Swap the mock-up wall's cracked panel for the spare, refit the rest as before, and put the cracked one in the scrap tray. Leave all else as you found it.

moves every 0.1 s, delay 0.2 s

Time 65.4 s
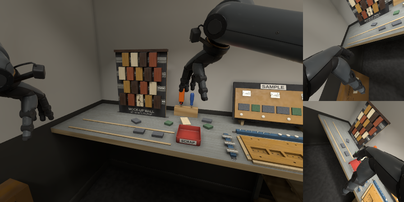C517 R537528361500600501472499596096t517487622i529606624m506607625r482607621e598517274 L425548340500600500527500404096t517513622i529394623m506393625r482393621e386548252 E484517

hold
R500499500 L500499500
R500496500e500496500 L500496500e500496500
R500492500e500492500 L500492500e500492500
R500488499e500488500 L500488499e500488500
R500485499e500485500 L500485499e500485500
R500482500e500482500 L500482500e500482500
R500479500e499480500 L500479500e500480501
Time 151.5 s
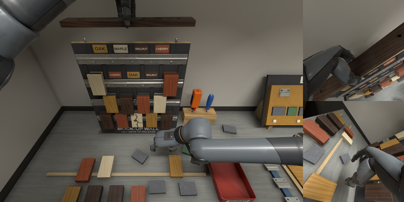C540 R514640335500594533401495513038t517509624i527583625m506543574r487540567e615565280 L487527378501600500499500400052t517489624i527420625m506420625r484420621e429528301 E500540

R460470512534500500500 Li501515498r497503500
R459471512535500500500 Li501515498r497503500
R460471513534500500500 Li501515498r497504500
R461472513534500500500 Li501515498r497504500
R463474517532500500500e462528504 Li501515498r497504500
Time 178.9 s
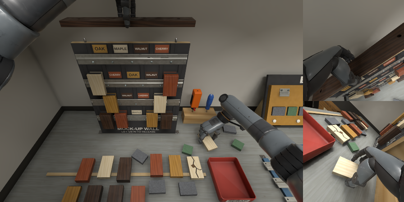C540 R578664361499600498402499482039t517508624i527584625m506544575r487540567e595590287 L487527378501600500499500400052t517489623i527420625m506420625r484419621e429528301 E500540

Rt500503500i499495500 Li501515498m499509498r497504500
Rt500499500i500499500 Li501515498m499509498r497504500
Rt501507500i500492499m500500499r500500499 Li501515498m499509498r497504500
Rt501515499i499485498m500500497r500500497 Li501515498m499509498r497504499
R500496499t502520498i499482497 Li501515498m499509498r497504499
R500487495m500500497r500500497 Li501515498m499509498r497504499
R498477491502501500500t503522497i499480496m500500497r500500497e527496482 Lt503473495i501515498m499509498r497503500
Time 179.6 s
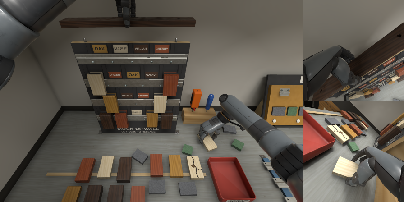C540 R578664361499600498402499482034t516511624i526578625m506544574r487540565e595590287 L487527378501600500499500400052t517489623i527420625m506420625r484420621e429528301 E500540

R490470485505501501500m500500497r500500497 Li501515498m499509498r497503500
R481469480509502502500m500500497r500500497 Li501515498m499509498r497503500
R469474477514503503500m500500497r500500497 Lt502473495i501515498m499509499r497503500
R459478475519504503500 Li501515498m499509499r497503500
R451480474522504504500m500500497r500501498 Li501515498m499509498r497503500
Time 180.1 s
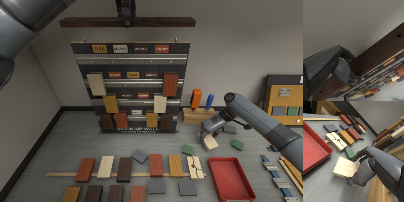C540 R574653356499600506401500484032t515512624i526578625m506544569r487540561e609589275 L487527378501600500499500400052t517489623i527420625m506420625r484420621e429528301 E500540

R446480474524504504500 Li501515498m499510498r497503500
R444481478525505504500 Li501515498m499510498r497503500
R442483484526504505500m500501498r500501499 Li501515498m499509498r497503500
R439485491527504506500 Li501515498m499509498r497504500
R437487497527504505500e464557479 Li501515498m499509498r497504500
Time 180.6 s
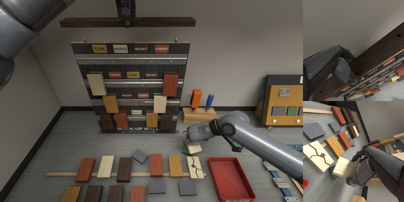C540 R548642345497589546400500492032t515512624i526578625m506544565r487541558e621590253 L487527378501600500499500400052t517489623i527420625m506420625r484420621e429528301 E500540

R437489503527505505500 Li501515498m499509498r497504499
R438491507528506505500 Li501515498m499509498r497504499
R437493509528506504500 Li501515498m499509498r497503499
R437494509527505503500 Li501515498m499509498r497503500
R441494515525504503500 Lt501473495i501515498m499509498r497503500
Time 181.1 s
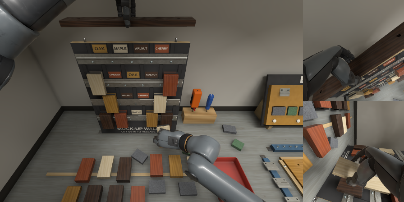C540 R515634346495555583400492499033t515512624i526578625m506545563r487542557e599618241 L487527378500600500499500400052t517489623i527420625m506420625r484420621e429528301 E500540

R449495526522504502500 Li501515498m499509498r497503500
R464498530516503501500 Li501515498m499509498r497503500
R482500529 Li501515498m499509498r497503500
R494501526502500500500 Li501515498m499509498r497503500
R499501521t505521497r500501499 Li501515498m499510498r497504500
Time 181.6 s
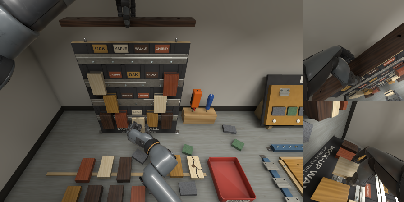C540 R488630357501517599401487503033t515512624i526578625m506545563r487542557e558630235 L487527378501600500499500400052t517489623i527420625m506420625r484419621e430528301 E500540

R501501516 Lt502473495i501515498m499510498r497504500
R499499513 Li501515498m499510498r497504500
R499499511 Li501515498m499510498r497504499
R501500509 Li501515498m499510498r497504499
R502502506 Li501515498m499510498r497504500
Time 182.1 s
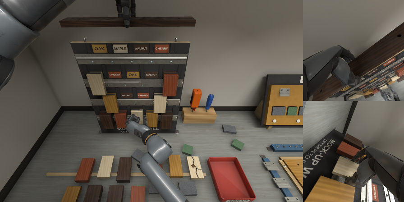C540 R486630368501515599401487503033t517512624i526578625m506545563r486543556e555629244 L487527378501600500499500400052t517489623i527420625m506420625r484419621e429528301 E500540

R502504503 Li501515498m499510498r497503500
R502508503 Li501515498m499510498r497503500
R501513503 Li501515498m499510498r497504500
R501515503 Li501515498m499510498r497504500
R501514503 Li501515498m499510498r497504500
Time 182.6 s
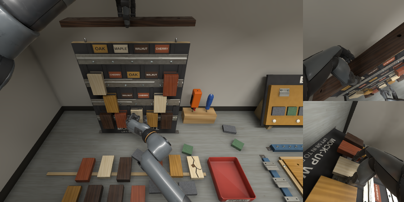C540 R487631370501515599401487503033t517512624i526578625m506545563r486543556e554629247 L487526378501600500499500400052t517489623i527420625m506420625r484419621e429528302 E500540

R502510503 Li501515498m499510498r497504499
Li501515498m499510498r497504499
R501504503 Li501515498m499510498r497504499
Li501515498m499510498r497503500
Rt502519498i498480496 Li501515498m499510498r497503500
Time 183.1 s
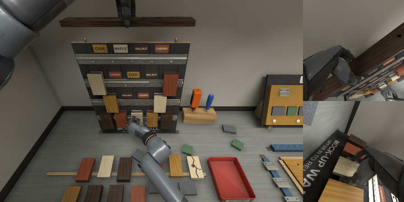C540 R487636370501515599401486503033t517512624i526578625m506545563r486543556e553629246 L487527378501600500499500400052t517489623i527420625m506420625r484420621e429528302 E500540

Rt501509500i499490499 Li501515498m499510498r497503500
R502502502t501500500i500500501 Lt503473495i501515498m499510498r497503500
Rt501499500i500501500 Li501515498m499510498r497503500
R501500500t501498500i500501500 Li501515498m499510498r497504500
R501500499t500497500i500501500 Lt502473495i501515498m499510498r497504500
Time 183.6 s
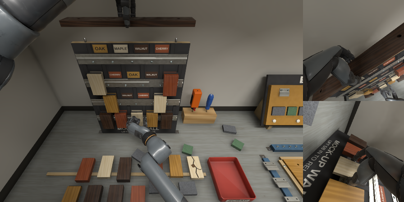C540 R487636370501515599401486503034t516512624i526579625m506545563r486543556e553629246 L487527378501600500499500400052t517489623i527420625m506420625r484419621e429528301 E500540

R501500498t500496500i500502500 Li501515498m499510498r497503500
R502500490t500495500 Li501515498m499510498r497503500
R502500480t500494500i500502500 Li501515498m499510498r497504500
R503500471497500500500i500501500 Li501515498m499510498r497504499
R505500464491500500500t500498500m500499502r500499502e514503474 Li501515498m499510498r497504499
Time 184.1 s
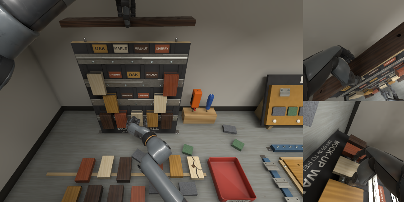C540 R487636368501516599401487503037t517510624i527582625m506545563r486543556e553629243 L487527378501600500499500400052t517489623i527420625m506420625r484420621e429528301 E500540

R509501466483500500500t500502500m500499506r500498506 Li501515498m499509498r497503500
R513503472474500501500t500503500m500498507r500498507e540498507 Li501515498m499509498r497503500
R515504478468500501500m500499507r500498506e545494524 Li501515498m499510498r497503500
R517505482467500500500m500500505r500499505e536492529 Li501515498m499510498r497503500
R517505483466499500500t500501500m500501504e525491528 Li501515498m499510498r497503500
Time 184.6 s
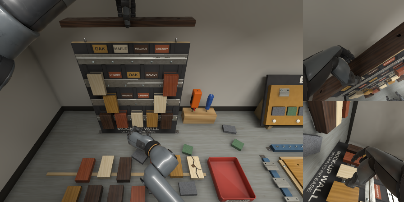C540 R491638352501539592401487506040t517507624i527583625m506544569r487541561e565630236 L487527378501600500499500400052t517489623i527420625m506420625r484420621e429528301 E500540

R516504483466499500500 Li501515498m499510498r497504500
R516504484466500500500 Li501515498m499510498r497504499
R517505485466500500500 Li501515498m499510498r497504499
R517506485467500500500 Li501515498m499509498r497503500
R517507486466500500500 Li501515498m499509498r497503500
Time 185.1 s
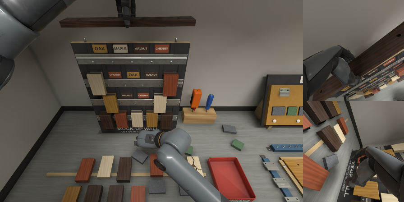C540 R500642341500585552401493513038t517509624i527583625m506544575r487540566e578625250 L487527378501600500499500400052t517489623i527420625m506420625r484420621e429528301 E500540

R516512487468500500500e494495518 Lt501473495i501515498m499510498r497503500
R514519488471500500500 Li501515498m499510498r497503500
R510524491479500500500 Li501515498m499510498r497503500
R505525495489500500500 Li501515498m499510498r497504500
R501518498 Li501515498m499510498r497504499
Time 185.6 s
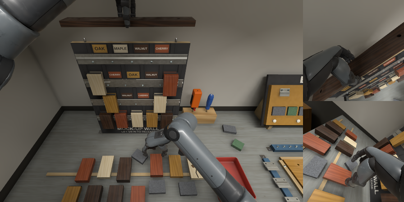C540 R508649331500600496401501515038t517509624i527583625m506544575r487540566e577622259 L487527378501600500499500400052t517489623i527420625m506420625r484420621e429528301 E500540

R500508499 Lt502473495i501515498m499510498r497504499
Li501515498m499510498r497504500
Li501515498m499510498r497503500
R500499500t500498500i500502500 Li501515498m499510498r497503500
R500504500i500503500 Li501515498m499510498r497504500
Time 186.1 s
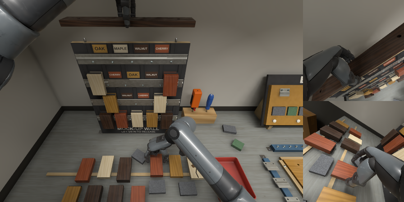C540 R510657329500599486401502514038t517509624i527583625m506544575r487540566e577622259 L487527378501600500499500400052t517489623i527420625m506420625r484420621e429528301 E500540

R500512499501500500500 Li501515498m499510498r497504500
R499517498 Li501515498m499510498r497504500
R500516499 Li501515498m499510498r497504499
R500511500 Li501515498m499510498r497504499
Li501515498m499510498r497504500
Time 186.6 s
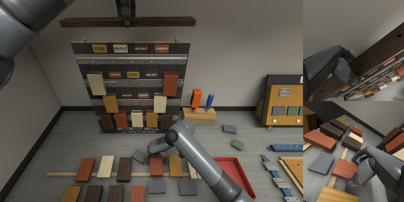C540 R509661329500599487401502514041t517507624i527586625m506544575r487540566e577623258 L487527378501600500499500400052t517489623i527420625m506420625r484420621e429528301 E500540

Li501515498m499510498r497503500
Li501515498m499510498r497503500
Ri500502500 Li501515498m499510498r497504500
Rt500504500i500497500 Li501515498m499510498r497504500
Ri500497500 Li501515498m499510498r497504500
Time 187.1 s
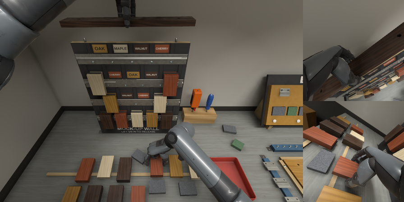C540 R509664329500599487401502514041t517507624i527586625m506544575r487540566e576623258 L487527378501600500499500400052t517489623i527420625m506420625r484419621e429528301 E500540

Li501515498m499510498r497504499
Rt500503500i500497500 Li501515498m499510498r497504499
Ri500497500 Li501515498m499510498r497504499
Rt500502500i500497500 Li501515498m499510498r497503500
Rt500502500i500496500 Li501515498m499510498r497503500
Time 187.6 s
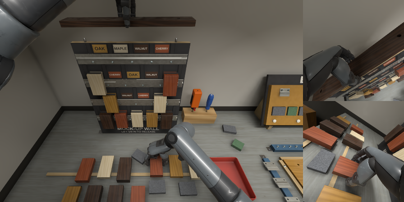C540 R510664329500599487401502514037t517510624i527583625m506544575r487540566e576623258 L487527378501600500499500400052t517489623i527420625m506420625r484420621e429528301 E500540

Rt500499500i500500499 Li501515498m499510498r497503500
Rt501506500i500493499m500500499r500500499 Li501515498m499510498r497503500
Rt501515499i499486498m500500497r500500497 Li501515498m499510498r497503500
Rt501520497i498482497 Li501515498m499510498r497504500
Rm500500497r500500497 Lt503473495i501515498m499510498r497504500
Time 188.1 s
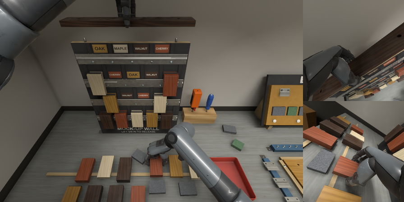C540 R510664329500599487401502514034t517512624i527580625m506544574r487540566e576623258 L487527378501600500499500400052t517489623i527420625m506420625r484419621e429528301 E500540

R500493499t502521497i498480497m500500497r500500497 Li501515498m499510498r497504500
R500481499t503520497i498479496m500500497r500500497 Li501515498m499510498r497504500
R498469501504500498500t504520497m500500497r500500497 Lt502473495i501515498m499510498r497503500
R496461503510501496500m500500497r500500497 Li501515498m499510498r497503499
R493459506517502492500 Li501515498m499510498r497504499
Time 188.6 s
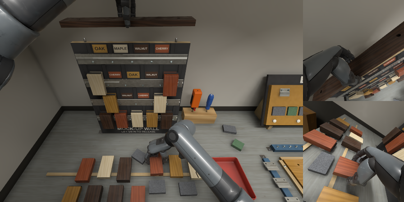C540 R509659329500599488401502515031t514514623i526579625m506544569r487540561e577623258 L487527378501600500499500400052t517489623i527420625m506420625r484420621e429528301 E500540

R490460509524503488500m500500497r500501498e499498506 Li501515498m499510498r497503500
R488462511529504487500 Li501515498m499510498r497503500
R487464511531503488500 Li501515498m499510498r497503500
R487464511533501490500t504520497i498480496m500501498r500501499 Li501515498m499510498r497503500
R489465512534499494500 Lt501473495i501515498m499510498r497503500
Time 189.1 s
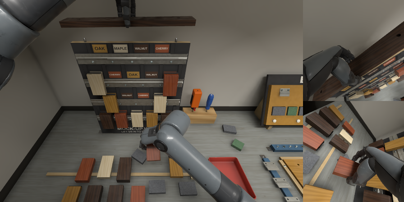C540 R505638335519594528403513523031t515514624i526579625m506544565r487541557e578621261 L487527378501600500499500400052t517489623i527420625m506420625r484420621e429528301 E500540

R490466512533497499500 Li501515498m499510498r497503500
R491467512533494502500 Li501515498m499510498r497504500
R493469512533492504500 Li501515498m499510498r497504499
R493470512532490506500 Li501515498m499510498r497504499
R493472518531489506500 Li501515498m499510498r497503500
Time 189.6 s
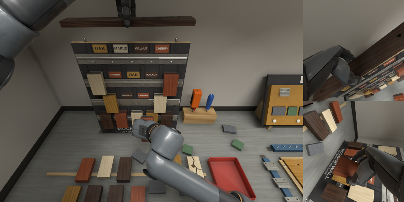C540 R499618344520559578403503523032t516514624i526579625m506545563r487542556e582620261 L487527378501600500499500400052t517489623i527420625m506420625r484420621e429528301 E500540

R494475529529489506500 Li501515498m499510498r497503500
R496483533521492504500 Li501515498m499510498r497503500
R498493532510496502500 Li501515498m499510498r497504500
R500498527 Li501515498m499510498r497504500
R501499521 Li501515498m499510498r497504500
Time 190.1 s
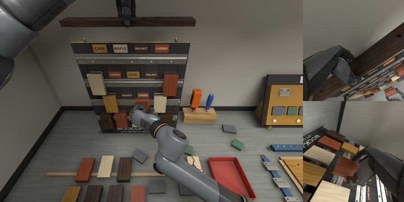C540 R495604358501517599401487504032t516514624i526579625m506545563r487542556e585621257 L487527378501600500499500400052t517489623i527420625m506420625r484419621e429528301 E500540

R501499516 Li501515498m499510498r497504499
R501499513 Li501515498m499510498r497504499
R501500511 Li501515498m499510498r497503500
R501500509 Li501515498m499510498r497503500
R501501505 Li501515498m499510498r497503500
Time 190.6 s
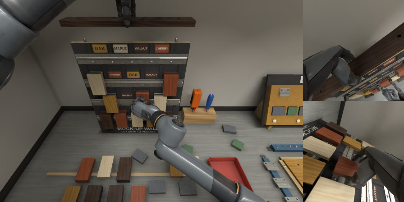C540 R495604368501516599401487503032t516514624i526579625m506545563r487542556e583619263 L487527378501600500499500400052t517489623i527420625m506420625r484420621e429528301 E500540

R502503504 Lt502473495i501515498m499510498r497504500
R501507504 Li501515498m499510498r497504500
R501512504 Li501515498m499510498r497504500
R502515504 Li501515498m499510498r497504499
R502514503t505521497r500501500 Li501515498m499510498r497504499
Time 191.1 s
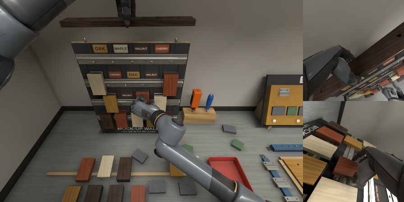C540 R495605370500515599401486502032t516513624i526579625m506545563r487542556e582619264 L487526378501600500499500400052t517489623i527420625m506420625r484420621e429528302 E500540

R501510503 Li501515498m499510498r497503500
Li501515498m499510498r497503500
Li501515498m499510498r497503500
Li501515498m499510498r497504500
Rt503520497i498481497 Li501515498m499510498r497504500
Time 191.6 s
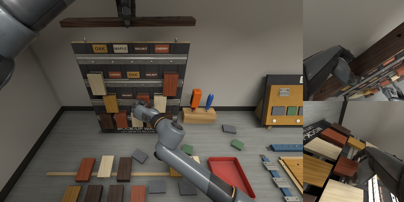C540 R495609370500515599401486502032t517513624i526579625m506545563r486543556e580621261 L487526378501600500499500400052t517489623i527420625m506420625r484419621e429528302 E500540

Rt502510499i499491499 Li501515498m499510498r497504500
R501502503t500499500i500501500 Li501515498m499510498r497504499
R501501502 Li501515498m499510498r497504499
R501500500t500498500i500501500 Li501515498m499510498r497503500
R501499498t500498500i500501500 Li501515498m499510498r497503500
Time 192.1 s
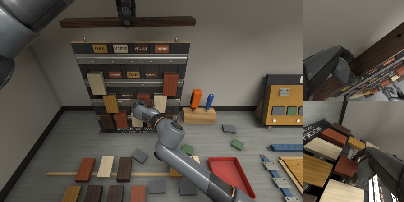C540 R495609370501516599401486503034t516512624i527581625m506545563r486543556e580621261 L487527378501600500499500400052t517489623i527420625m506420625r484420621e429528301 E500540

R501499496t500497500i500502500 Li501515498m499510498r497503500
R500499489i500502500 Li501515498m499510498r497504500
R500499480 Li501515498m499510498r497504500
R499502470497500500500m500499503r500499502 Li501515498m499510498r497504500
R496506463492500500500m500500506r500498506 Li501515498m499510498r497504499
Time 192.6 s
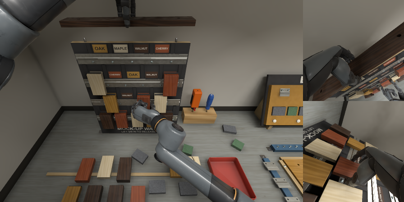C540 R496609367501516599401487503039t516509624i527583625m506545563r486543556e581621260 L487527378501600500499500400052t517489623i527420625m506420625r484420621e429528301 E500540

R491511464483500501500t501500500m500500506r500497507 Li501515498m499510498r497504499
R487517470473500501500t501501500m500500506r500499506 Li501515498m499510498r497503500
R484522475468500500500m500500505r500500504e501489524 Li501515498m499510498r497503500
R483524478466500499500m500499504r500500503e493492524 Li501515498m499510498r497503500
R483523478466499500500m500499503 Li501515498m499510498r497504500
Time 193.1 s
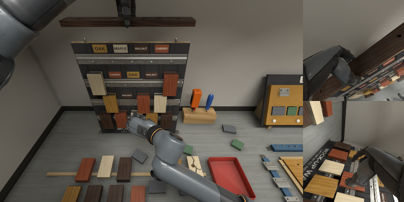C540 R491616349500545589401487507039t517509624i527583625m506544571r487540564e586620258 L487527378501600500499500400052t517489623i527420625m506420625r484419621e429528301 E500540

R483523478466499500500 Li501515498m499510498r497504500
R484523479466500500500m500500501 Li501515498m499510498r497504500
R484524480466500500500 Li501515498m499510498r497504499
R483525481466500500500 Li501515498m499510498r497504499
R483525481466499500500 Li501515498m499510498r497503500
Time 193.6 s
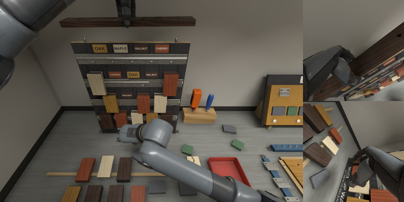C540 R482631336500589545401494513038t517509624i527583625m506543575r487540566e580616270 L487527378501600500499500400052t517489623i527420625m506420625r484420621e429528301 E500540

R485528482469499501500 Li501515498m499510498r497503500
R487534484473500501500 Li501515498m499510498r497503500
R491534489482500500500 Li501515498m499510498r497504500
R496530494491500500500 Li501515498m499510498r497504500
R499520498 Li501515498m499510498r497504500
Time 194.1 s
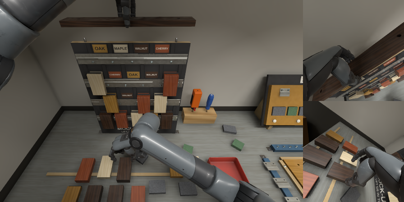C540 R474648325500600490401501514038t517509624i527583625m506544575r487540566e569615275 L487527378501600500499500400052t517489623i527420625m506420625r484419621e429528301 E500540

Li501515498m499510498r497504499
Li501515498m499510498r497504499
Li501515498m499510498r497503500
Rt500499500i500501500 Li501515498m499510498r497503500
R501505500t500497500i500503500 Li501515498m499510498r497503500
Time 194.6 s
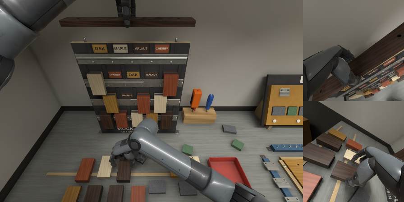C540 R473655324500599486401502514038t517509624i527583625m506544575r487540566e566616274 L487527378501600500499500400052t517489623i527420625m506420625r484420621e429528301 E500540

R501513500501501500500 Li501515498m499510498r497504500
R501517499 Li501515498m499510498r497504500
R500516499 Li501515498m499510498r497504500
R500511500 Li501515498m499510498r497504499
Li501515498m499510498r497504499
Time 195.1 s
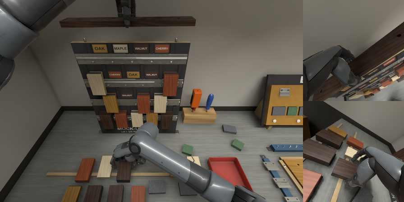C540 R474661324500599486401502515042t517506624i527586625m506544575r487540566e567617273 L487527378501600500499500400052t517489623i527420625m506420625r484420621e429528301 E500540

Li501515498m499510498r497503500
Li501515498m499510498r497503500
Ri500499500 Li501515498m499510498r497503500
Rt500504500i500495500 Li501515498m499510498r497504500
Li501515498m499510498r497504500
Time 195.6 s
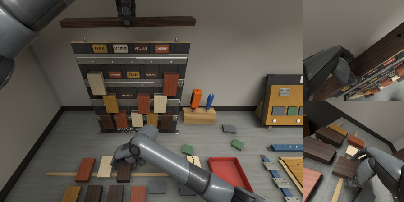C540 R474663324500599487401502515042t517506624i527586625m506544575r487540566e566617272 L487527378501600500499500400052t517489623i527420625m506420625r484419621e429528301 E500540

Ri500495500 Li501515498m499510498r497504500
Rt500503500i500495500 Li501515498m499510498r497504499
Rt500498500i500495500 Li501515498m499510498r497504499
Rt500499500i500499500 Li501515498m499510498r497503500
Rt500507500i499493499m500500499r500500499 Li501515498m499510498r497503500
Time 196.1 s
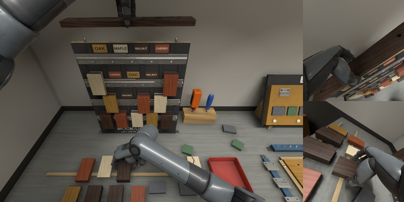C540 R474663324500599487401502515035t517510624i527580625m506544575r487540566e566617272 L487527378501600500499500400052t517489623i527420625m506420625r484420621e429528301 E500540

Rt501516499i499486498m500500497r500500497 Li501515498m499510498r497503500
Rt501520498i498481496 Li501515498m499510498r497504500
Rm500500497r500500497 Li501515498m499510498r497504500
R500493499t502521498i498480496m500500497r500500497 Li501515498m499510498r497504500
R500482499m500500497r500500497 Li501515498m499510498r497504499
